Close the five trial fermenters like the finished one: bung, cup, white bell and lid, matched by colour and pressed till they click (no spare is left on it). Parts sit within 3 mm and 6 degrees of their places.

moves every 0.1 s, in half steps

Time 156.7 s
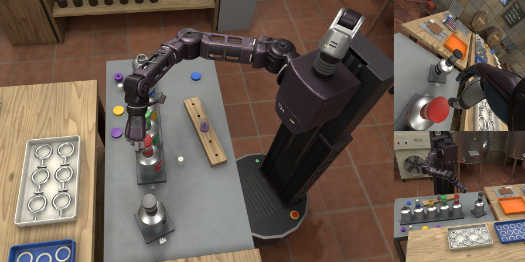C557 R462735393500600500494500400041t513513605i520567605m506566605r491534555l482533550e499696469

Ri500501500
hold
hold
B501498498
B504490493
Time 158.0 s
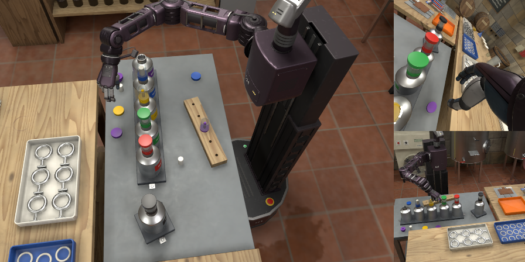C557 R430735450500600500475500403044t513511604i520568605m506568605r491534556l483533550e482696518

B521446457
B519450461
R506496493501500502500 B517455466
B514463472
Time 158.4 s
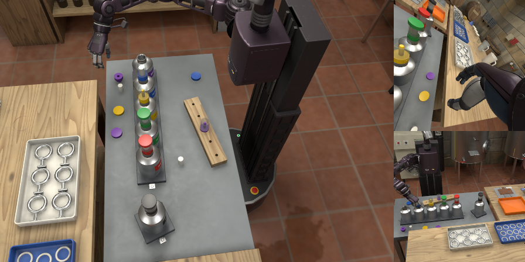C557 R416735487500600500463500407044t513511604i520568605m506568605r491534556l483533550e476696548

B511473479
B507483487
B503493494
hold
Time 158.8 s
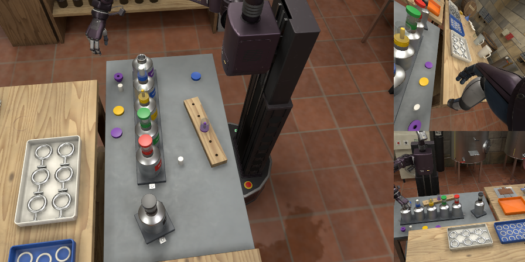C557 R412735502500600500459500409044t513511604i520568605m506568605r491534556l483533550e474696560

hold
R503500501
hold
hold
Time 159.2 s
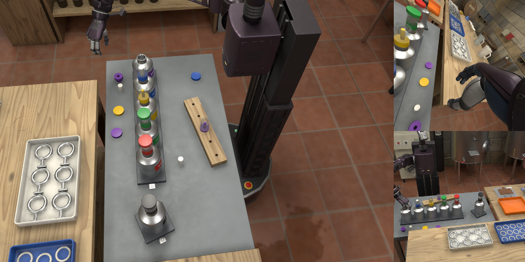C557 R412735502500600500459500409044t513511604i520568605m506568605r491534556l483533550e475696560

hold
hold
R520482491500496500500
R538466482500492500500
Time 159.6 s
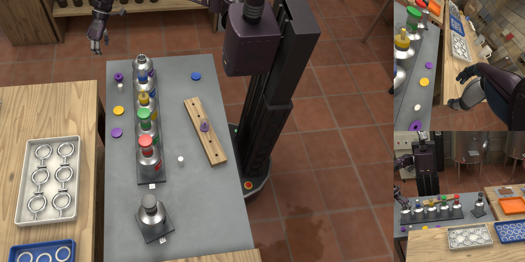C557 R413734501500600500460500408044t513511604i520568605m506568605r491534556l483533550e475696561

R566464467500484500500
R587472451500480500500
R599486439500476500500
R600496431500472500500e505492506
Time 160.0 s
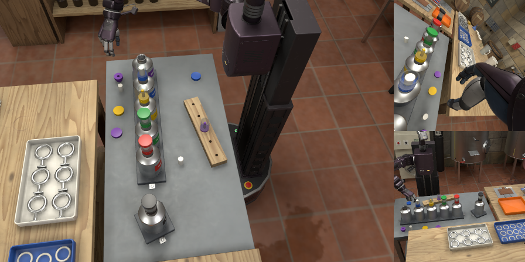C557 R429729493500600500472500404044t513511604i520568605m506568605r491534556l483533550e477694564

R596506427500470500500
R593514424499468498500
R589520421499468498500
R585524421499468498500
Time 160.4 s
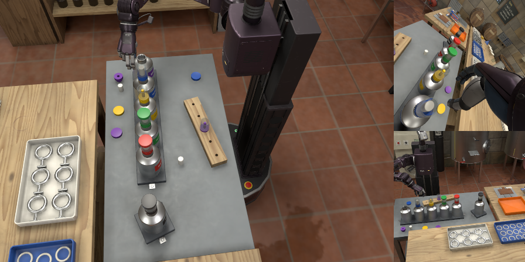C557 R448731478500600500494500400044t513511604i520568605m506568605r491534556l483533550e475694561

R581528418500470500500
R578532416500470500500
R574536413500472500500
R572540414499474498500e472516425
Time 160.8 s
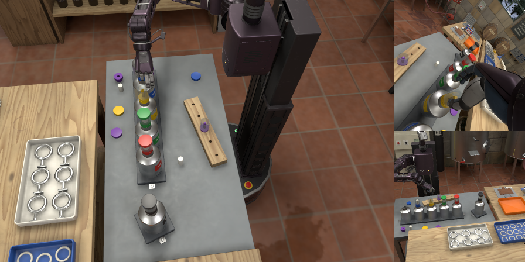C557 R464738461499600500515500401044t513511604i520568605m506568605r491534556l483533550e469698549

R567544412499476498500
R563546412500480500500
R558550411500488500500
R555554413
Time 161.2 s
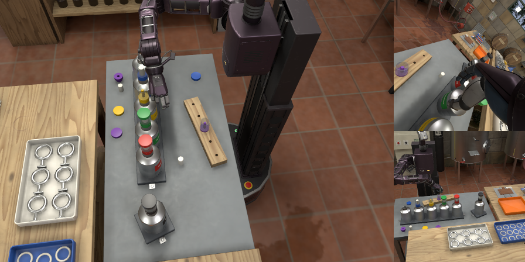C557 R477747443500600501529501404044t513511604i520568605m506568605r491534556l483533550e465703531

R551560415
R546564415
R543570416
R537576419e519544416
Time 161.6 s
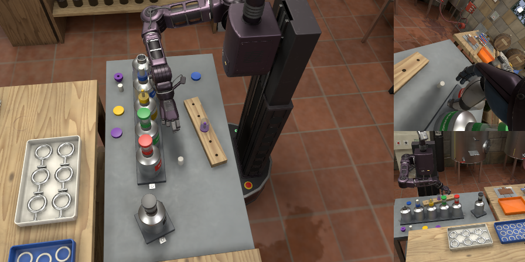C557 R487761426500600501529501404044t513511604i520568605m506568605r491534556l483533550e466711512

R532584426e526552424
R524588434e539578436
R516586449e548594456
R510582465e551592472
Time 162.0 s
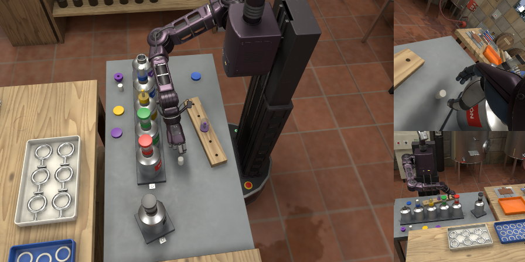C557 R492778412501600501529500404044t513511604i520568605m506568605r491534556l483533550e473726499

R505564482e542572487
R503546492e531552496
R501524497e518528501
R500508500
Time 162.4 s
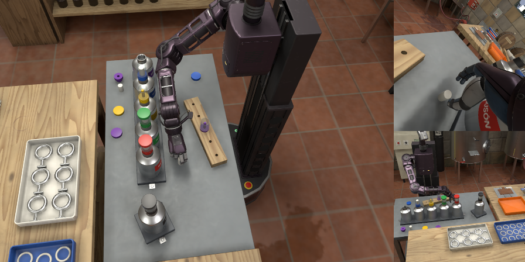C557 R493788410500600500529500404044t513511604i520568605m506568605r491534556l483533550e480737497

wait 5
R500500500
hold
hold
R500500500
hold
hold
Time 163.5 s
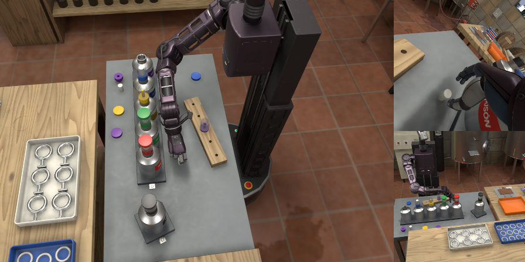C557 R493788410500600500529500404044t513511604i520568605m506568605r491534556l483533550e480737497

R503526501t500505500i500495500m500495500
R503548501
R504550500t500505500i500495500m500495500e524532500
R502538499t500504500i500495500m500495500e526534499
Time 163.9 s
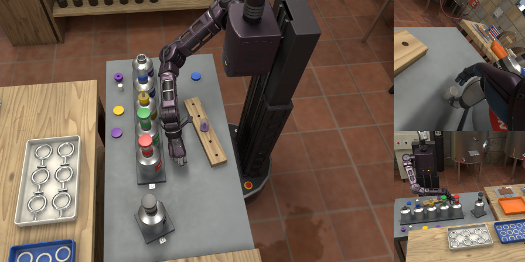C557 R493796410500600500529500404034t513516604i520563605m506563605r491534556l483533550e483741497

R502522499t500504500i500495500m500495500
R502508499t500504500i500495500m500495500
Rt500504500i500495500m500495500
Rt500504500i500495500m500495500
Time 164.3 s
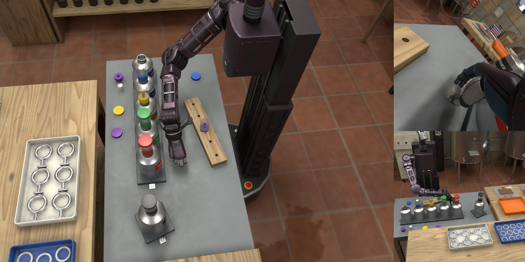C557 R493798410500600500529500404023t513520604i520556605m506556605r491534556l483533550e485744497

Rt500504500i500495500m500495500
Rt500504500i500495500m500495500
Rt500502500i500495500m500495500
Ri500499500m500499500
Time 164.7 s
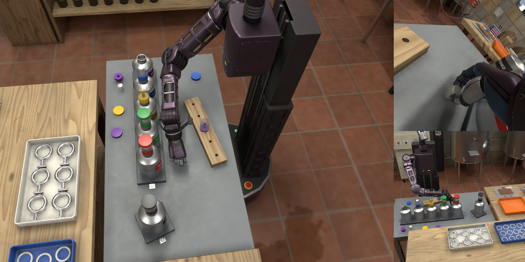C557 R493798410500600500529500404018t513521605i520552606m506552606r491534556l483533550e485744497

Rt500507498i499498499m500498498r500500499l500500499
Rt501512497i499497499m499496498r500500497l500500498
Rt501513496i499495498m499495497
R500486500i499494498l501500498
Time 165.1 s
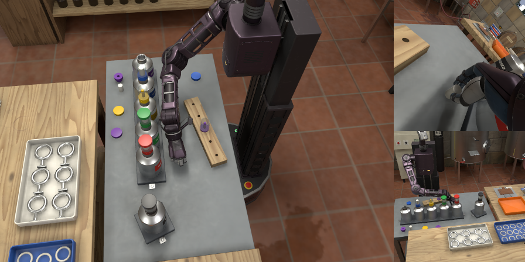C557 R493798410500600500529500404016t513524604i520552605m505553605r492534553l482533548e485744497

R501464502i499493498m500493498r500500498l501500498
R496436506r500500498
R489410514r500500498l500500498
R481398526
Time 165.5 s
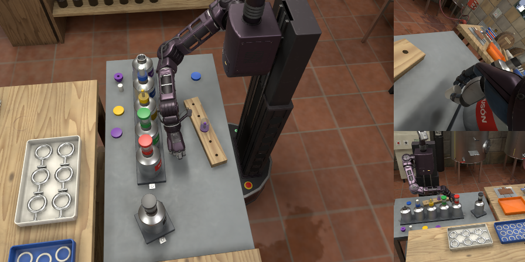C557 R491784412500600500529500404015t513523604i520552605m505552606r492534551l483533546e481739499

R478396532500500500500t500512497r500500498l500500498
R472400539
R466404546
R462410551500504500500r500501498l500501499
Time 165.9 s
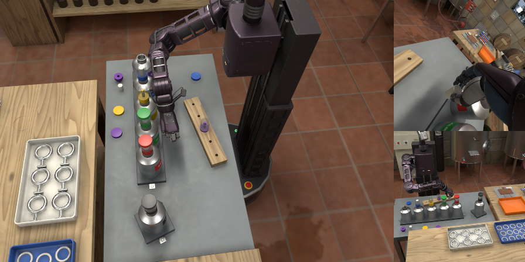C557 R485763420500600500528500404016t512523604i520551605m505552606r492534549l482533545e473730506

R459412554500510500500
R455418560500514500500e470436560
R453422566502518499500e472426568
R450430567502522499500e481436573
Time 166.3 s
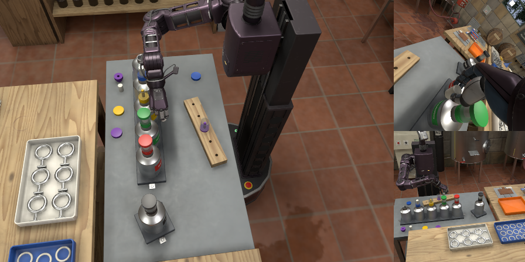C557 R475747433500600500518500402015t512523604i520551605m505552606r492534548l482534544e467717519

R449436570500522500500
R446442574500522500500
R441450578502522499500e503456578
R443462577502520499500e507450578
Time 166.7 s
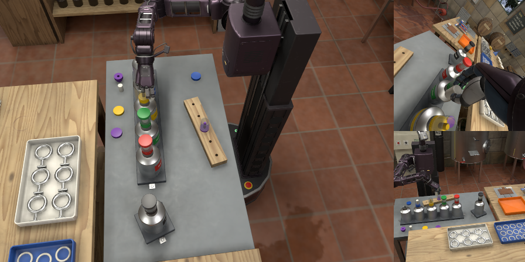C557 R463735449500600500502500400015t512523604i520551605m505552606r492534548l482534544e466708534

R447474571500516500500
R457490555500510500500
R471504538500506500500
R486510517502504499500
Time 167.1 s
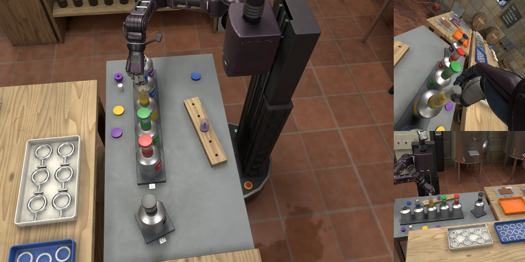C557 R455734460500600499495499400015t512523604i520551605m505552606r492534548l482534544e468705545

R496506506
hold
R502500499501500502500
hold
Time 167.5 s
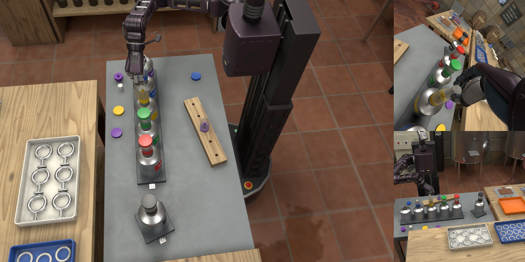C557 R454735460500600500494500400015t512523604i520551605m505552606r492534548l482534544e469705546

R503498497
R503498497
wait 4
R503500497
Rt502512497m500494497r500501499l500501499
hold
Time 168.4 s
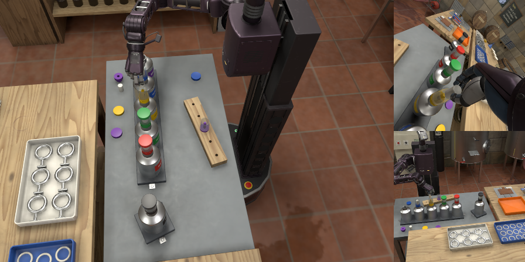C557 R455735460500600500494500400015t512523604i520551605m505552605r492535548l482534544e469705546

R504498498
hold
hold
R505510496
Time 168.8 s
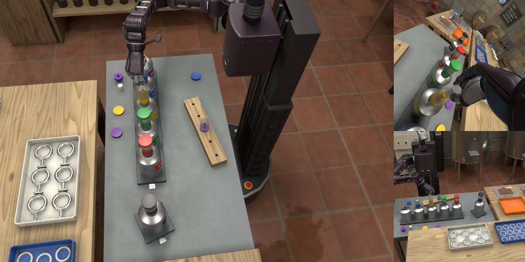C557 R455734460500600500494500400016t513523604i520551605m505552605r492535547l482535543e469705546

R505520496
R505532496
R503538497
R503536497
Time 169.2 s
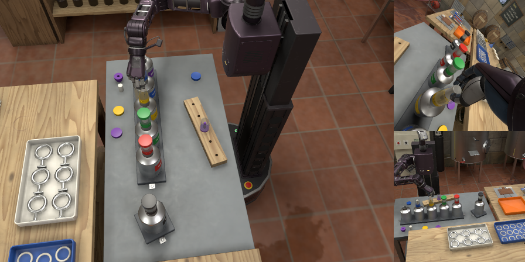C557 R455740459500600500494500400016t513523604i520551605m505552605r492535547l482535543e469708546

R501526497
R502514499
R502506499
hold
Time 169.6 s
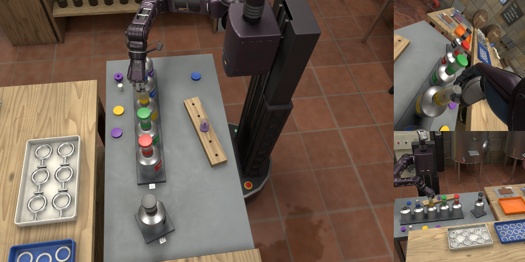C557 R455744459500600500494500400015t513523604i520551605m505552605r492535547l482535543e470710546

hold
Rt500506499i499497499m500497499
R502498499t500501500i500499500m500499500
R502498499500500500500t500498500i500502500m500502500
Rt500496500i500505500m500504500
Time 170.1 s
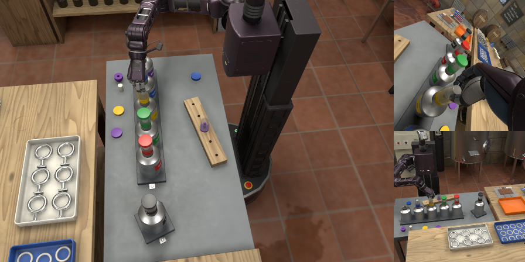C557 R455744460500600500494500400018t513521605i520552606m505553605r492535547l482535543e470710546

Rt500490500i500513500m500513500r500500501l500500501
Ri500513500m500512500r500498503l501498502
Rt500495500i500508500m500508500r500499505l500498504
Rr500499503l500499503
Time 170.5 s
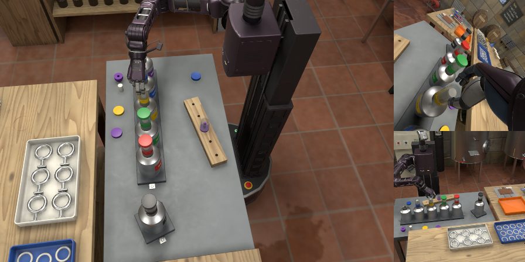C557 R455744460500600500494500400039t513513605i520565606m505565605r492534550l482533545e470710546

Rt500501500r500500502l500500502
Rr500500502l500500501
Rl500500501
Rr500500502l500500501
Rr500500502l500500501
Rr500500502l501500503
hold
R499498498t500494500i500505500m500506500l500500501
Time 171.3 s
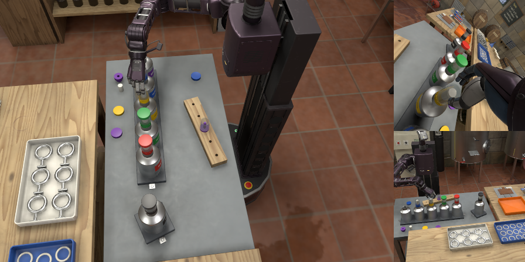C557 R455744460500600500494500400039t513514605i520565606m505565605r492534555l482533550e470710546

R487488506500502500500t500488500i500512500m500513500
R471480518500506500500
R447488538500510500500
R429506555500516500500
